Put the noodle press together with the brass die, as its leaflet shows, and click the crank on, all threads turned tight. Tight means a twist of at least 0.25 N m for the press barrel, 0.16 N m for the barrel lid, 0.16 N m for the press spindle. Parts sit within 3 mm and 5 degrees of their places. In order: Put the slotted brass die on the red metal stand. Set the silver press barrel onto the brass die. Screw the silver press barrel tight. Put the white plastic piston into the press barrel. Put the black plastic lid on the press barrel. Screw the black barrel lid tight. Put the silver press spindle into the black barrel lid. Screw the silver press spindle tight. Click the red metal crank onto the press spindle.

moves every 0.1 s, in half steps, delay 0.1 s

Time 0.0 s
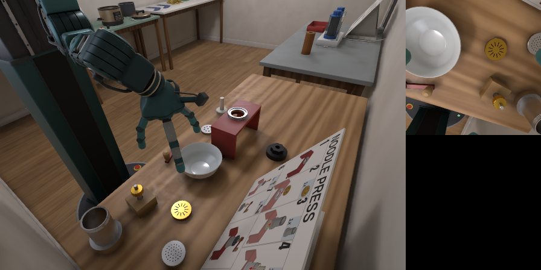C540 R480589346509599492433500425148t500416653i573542653m427542653e422534389

hold
R500500500498508497500t500506500i495497500m505497500
R498500501497522490500t500512500i490494500m510494500
R498500501495532487500t500511500i490494500m510494500
R499500503495534484500t500509500i491495500m509495500
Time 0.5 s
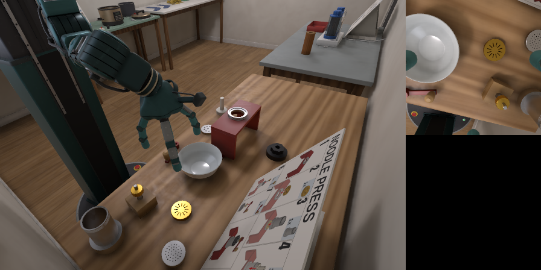C540 R480589346513599489426502433134t500425653i565538653m435538653e419535391

R499500503494534482500t500506500i491495500m509495500
R498500501494534482500t500505500i491495500m509495500
R498500501497532483500t500505500i491495500m509495500
R498502501499532482500t500507500i491495500m509495500
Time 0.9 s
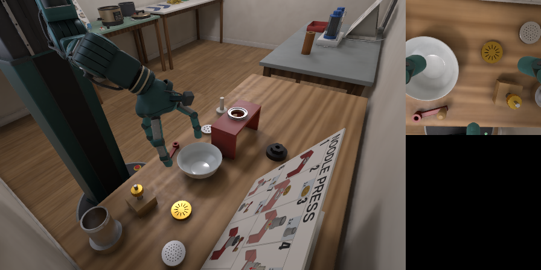C540 R480588346522596481411512457109t500434653i553531653m447531653e411540401

R498502501499524487500t500508500i490494500m510494500
R498500501499510494500t500508500i490494500m510494500
Rt500508500i490494500m510494500
R502500499t500508500i496498500m504498500
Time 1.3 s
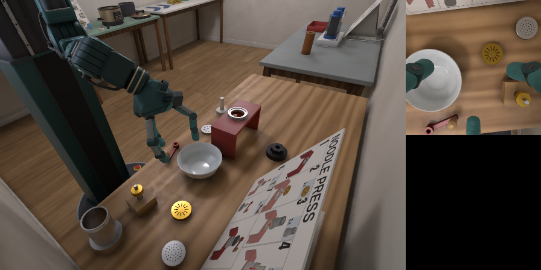C540 R480588346526594477407517467087t500443653i543525653m457525653e408541405

Rt500508500i495497500m505497500
Rt500509500
Rt500501499i496498499m504498499
R500502500t500513497i482490495m518490495
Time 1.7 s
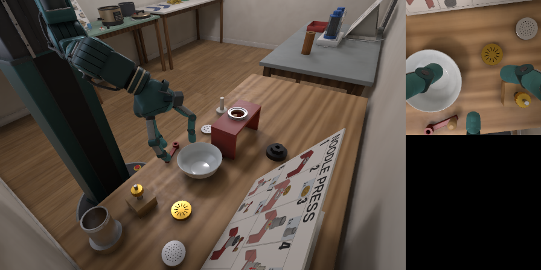C540 R480589346526594477407517466072t500453653i537521653m463521653e408541405

R500514500t500504500i499500500m501500500e500514500
R500530500t500509499i493496498m507496498e500532500
R500544500t500498501i508505502m492505502e498542501
R500550500e498542501
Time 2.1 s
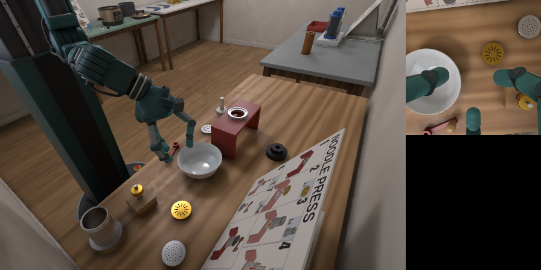C540 R480593346526594477407517466054t500461652i529517651m471517651e408545405

R500548500e500540500
R500542500e500540500
R500538500e500540500
R500530500e500540500
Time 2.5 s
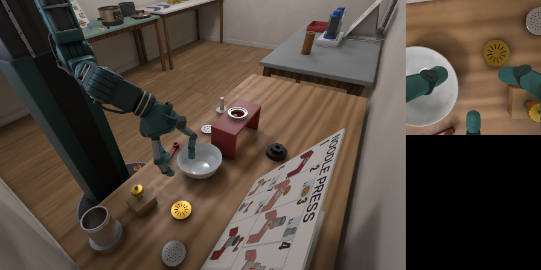C540 R480604346526594477407517466066t500458652i536521653m464521653e408554405

R500514500e500528500
hold
hold
hold
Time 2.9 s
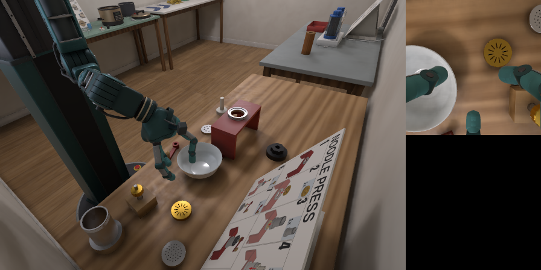C540 R480606346526594477407517466066t500458652i536521653m464521653e408560405

hold
R502512483507508505500
R504526463515516510500
R507540457518522515500
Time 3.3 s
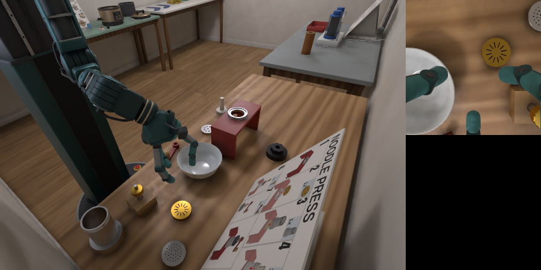C540 R480608343523595480406516471066t500458652i536521653m464521653e409559403

R507548457519524517500
R506552459521524516500
R505550460520524514500
R505540460515524514500
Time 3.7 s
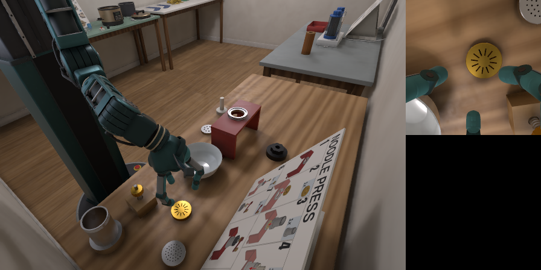C540 R481619334508599492401508490066t500458652i536521653m464521653e418554391

R505530460513520514500
R503516477508510507500
R499506494504504502500
hold
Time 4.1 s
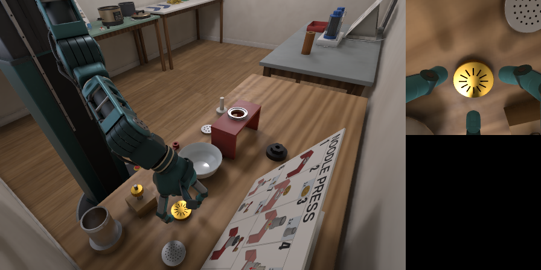C540 R482624328500600501400500502066t500458652i536521653m464521653e427545378

hold
hold
hold
R502508499500488500500
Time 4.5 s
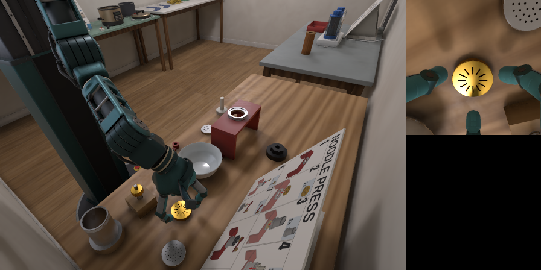C540 R481624328500600500400500502066t500458652i536521653m464521653e427545379

R503516498500478500500
R503520498500484500500
R502520499
R500518500500498500500
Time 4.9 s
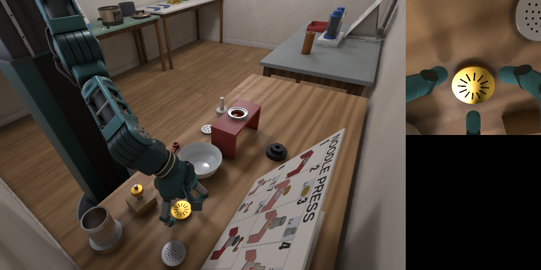C540 R482628328500600500400500492066t500458652i536521653m464521653e429541375

R500514500
R500508500
hold
hold
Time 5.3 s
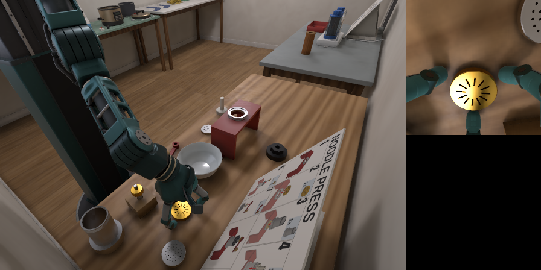C540 R482630328500600500400500491066t500458652i536521652m464521653e431538372

Rt500502500i498499500m503499500
Rt500505500i496498500m505497500
hold
Rt500505500i496497500m505497500
Rt500505500i496497500m505497500
Rt500505500i496498500
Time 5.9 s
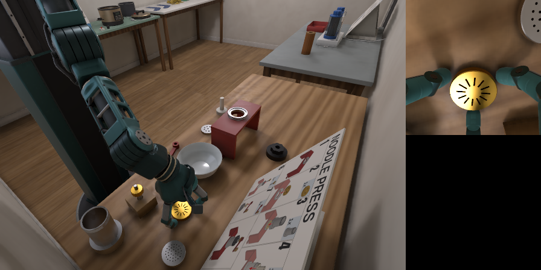C540 R482630328500600500400500491057t500463652i533519652m468518653e431538372

R500502500t500501500i496498500m501500500
Rt500502499i497498499m504498499
Rt500507498i491495497m510494497
Rt500512496i486492495m516491494
R500500500t500513496i485491494m517490494
R500488500m516491494
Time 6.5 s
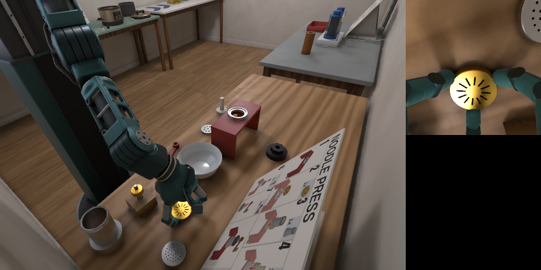C540 R482630328500600500400500491050t500467652i529517652m471517652e431538372

R500474500
R502458503499496498500
R506442510499492498500
R517432529500488500500
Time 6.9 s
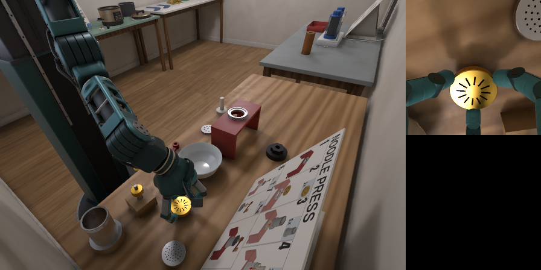C540 R482622329501600500401501488050t500467652i529517652m471517652e427544378

R530428547501482502500
R541432562501480502500
R545442569500480500500
R548450574500480500500
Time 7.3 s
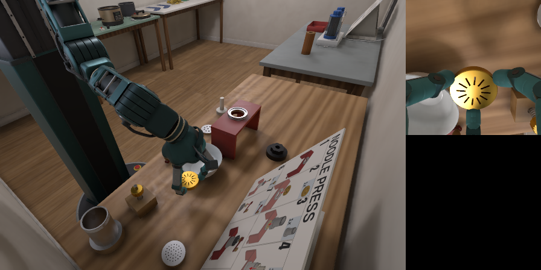C540 R490608341500600500403500474050t500467652i529517652m471517652e428548386

R550456577500480500500
R551460579500480500500
R552466581502480499500
R553470583502480499500
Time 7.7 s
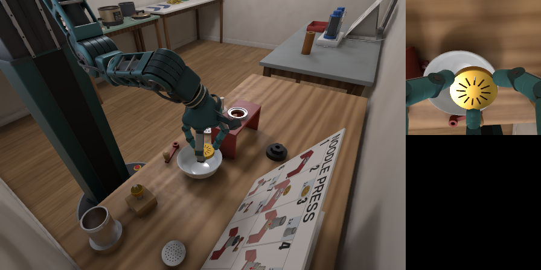C540 R500600357500600499408500462050t500467652i529517652m471517652e431549391

R552474581500480500500
R548480578500480500500
R547484572502482499500
R538490561502486499500
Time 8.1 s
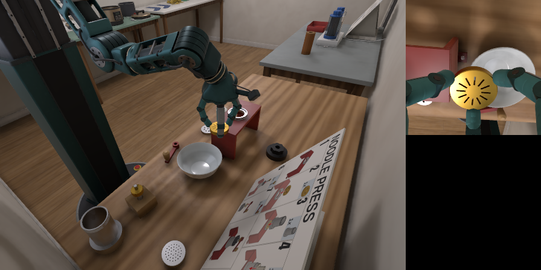C540 R511595374500600499415500448050t500467652i529517652m471517652e438548396

R529494546500490500500
R514496524500494500500
R504498507
R500500500502500499500
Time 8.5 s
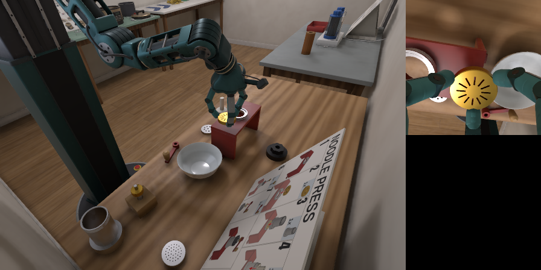C540 R516594383500600499418500443050t500467652i529517652m471517652e442546399

hold
R500496500
R500488500e500490500
R500472500e500472500
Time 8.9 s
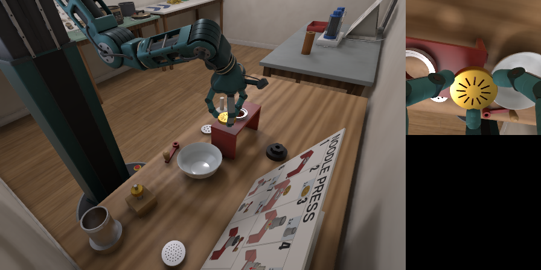C540 R516594382500600500418500443050t500467652i529517652m471517652e442546399

R498458501e500460500
R498456501e500458500
R498466501e500464500
R500482500e500478500
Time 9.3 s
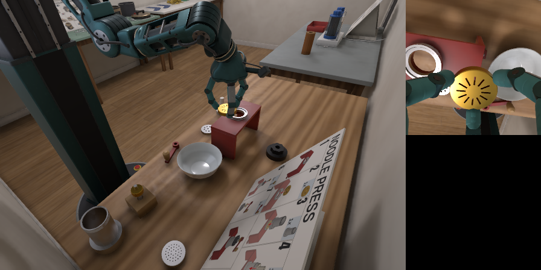C540 R516585383500600500418500443050t500467652i529517652m471517652e442539399

hold
hold
hold
hold
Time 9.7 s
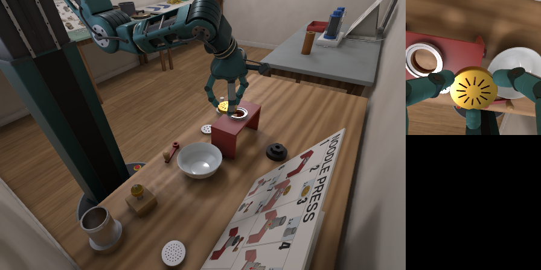C540 R516584383500600500418500443050t500467652i529517652m471517652e442536399

R511500519500494500500
R524502541500490500500
R537508559500486500500
R544512567500484500500
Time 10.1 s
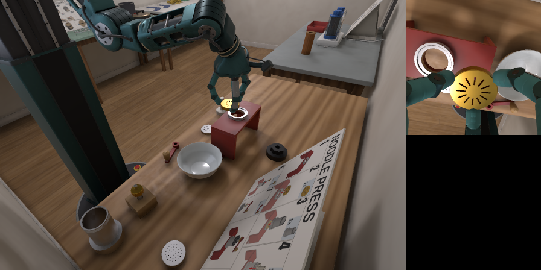C540 R520585388500600500421500439050t500467652i529517652m471517652e444535401

R539510563500484500500
R530504547500488500500
R515500526
R504498507501498497500
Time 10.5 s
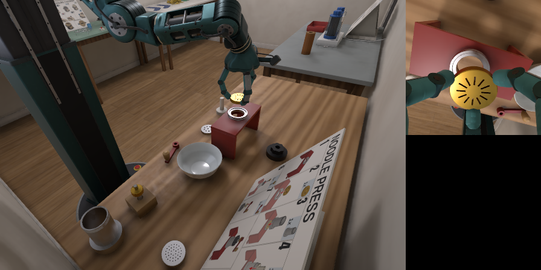C540 R527587401499600500428499431050t500467652i529517652m471517652e450531405

hold
hold
R498516501
R497532502i486491495m515490494
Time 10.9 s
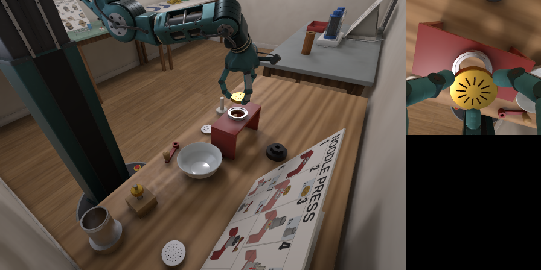C540 R528588401501600500428501431050t500467652i529517652m471517652e450531405

R495538503i486491495m515490494
R497536502i486491495m515490494
R498530501i486491495m514490494
R500524500i486491495m514490494
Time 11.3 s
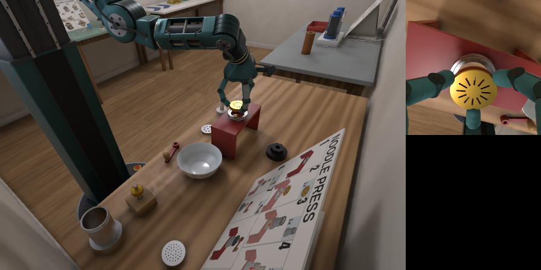C540 R527596401500600500428500431050t500467652i529517652m471517652e450531405

R500518500i486491495m514490494
R500512500i486491495m514490494
R500508500i486491495m514490494
R500504500i486491495m514490495
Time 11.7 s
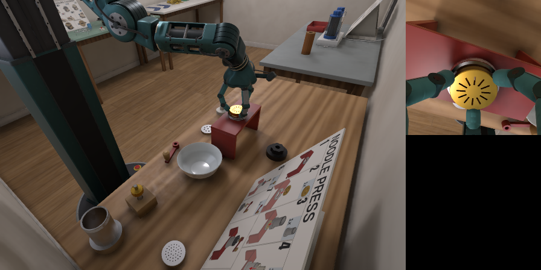C540 R527600401501600500428501431050t500467652i529517652m471517652e451531405

R500502500i486490495m514490495
Ri486490495m514490495
Ri486490495m514490495
Ri486490495m514490495
R500504500t500509497i490493496m511493496
Rt500503499i496497499m504497499
Rt500499500i501500500m499500500
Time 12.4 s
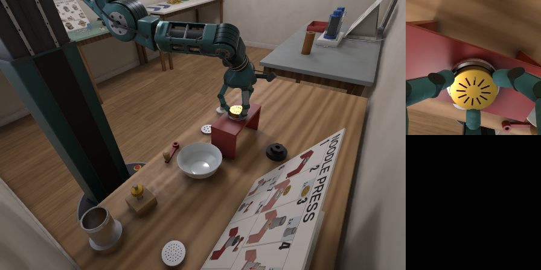C540 R527600401500600500428500431050t500467652i529517652m471517652e451530405

Rt500499500m499501500
Rt500499500i501501500m498501500
Rt500498500i502501500m497502501
Rt500496500i503502500m496503501
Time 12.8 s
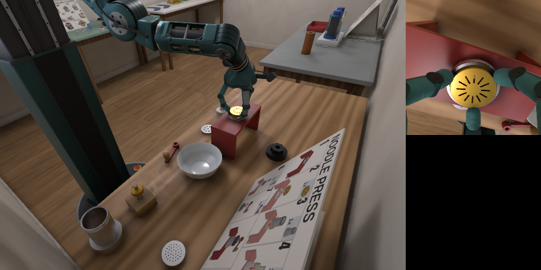C540 R527600401501600500428500431053t500465652i531518652m471517651e451530405

Rt500497500m495503501
hold
Rt500499500
hold
Ri501500500
hold
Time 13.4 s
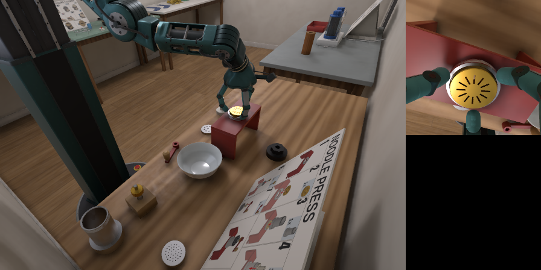C540 R527600401501600500428501431062t500461652i534519652m466520652e451531405

hold
R500476500t500495500i505503500m496502500
R495454496499500498500
R479458480496506486500
R459472461494510474500i501501500
